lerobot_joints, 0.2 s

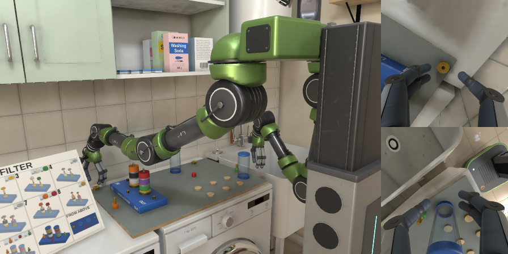R joints 7 0 137 -14 -99 -165, 444 -295 85, 1 0 -100, -87 49 -1, 52, tips 0 -35 145, 12 34 147, -12 34 146. L joints 10 56 43 -12 -60 -162, 810 374 63, 0 0 -100, 90 44 0, 52, tips 0 35 146, 12 -34 146, -12 -34 147. Torso joints 566. Base. Camera -416 737 546, 79 -58 -21, -60 -80 -3
{"right_j1.pos": 7.4, "right_j2.pos": 0.3, "right_j3.pos": 137.0, "right_j4.pos": -14.1, "right_j5.pos": -98.5, "right_j6.pos": -165.2, "right_grip.pos": 42, "right_thumb_x.pos": 0.0, "right_thumb_y.pos": -35.1, "right_thumb_z.pos": 145.0, "right_index_x.pos": 11.5, "right_index_y.pos": 34.5, "right_index_z.pos": 146.9, "right_middle_x.pos": -11.5, "right_middle_y.pos": 34.3, "right_middle_z.pos": 146.4, "left_j1.pos": 10.5, "left_j2.pos": 55.6, "left_j3.pos": 42.5, "left_j4.pos": -11.5, "left_j5.pos": -59.8, "left_j6.pos": -161.8, "left_grip.pos": 41, "left_thumb_x.pos": 0.0, "left_thumb_y.pos": 35.0, "left_thumb_z.pos": 145.7, "left_index_x.pos": 11.5, "left_index_y.pos": -33.7, "left_index_z.pos": 146.5, "left_middle_x.pos": -11.5, "left_middle_y.pos": -34.2, "left_middle_z.pos": 146.9, "t1.pos": 565.6, "forward.pos": 0.0, "left.pos": 0.0, "turn_left.pos": 0.0}

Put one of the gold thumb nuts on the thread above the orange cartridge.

{"right_j1.pos": 7.4, "right_j2.pos": 0.3, "right_j3.pos": 137.0, "right_j4.pos": -14.1, "right_j5.pos": -98.6, "right_j6.pos": -165.2, "right_grip.pos": 42, "right_thumb_x.pos": 0.0, "right_thumb_y.pos": -35.3, "right_thumb_z.pos": 145.0, "right_index_x.pos": 11.5, "right_index_y.pos": 35.3, "right_index_z.pos": 146.9, "right_middle_x.pos": -11.5, "right_middle_y.pos": 34.6, "right_middle_z.pos": 146.5, "left_j1.pos": 10.4, "left_j2.pos": 55.1, "left_j3.pos": 40.4, "left_j4.pos": -11.9, "left_j5.pos": -57.2, "left_j6.pos": -161.1, "left_grip.pos": 34, "left_thumb_x.pos": 0.0, "left_thumb_y.pos": 30.0, "left_thumb_z.pos": 145.7, "left_index_x.pos": 11.5, "left_index_y.pos": -28.7, "left_index_z.pos": 146.5, "left_middle_x.pos": -11.5, "left_middle_y.pos": -29.2, "left_middle_z.pos": 146.9, "t1.pos": 565.5, "forward.pos": -0.1, "left.pos": 0.0, "turn_left.pos": 0.0}
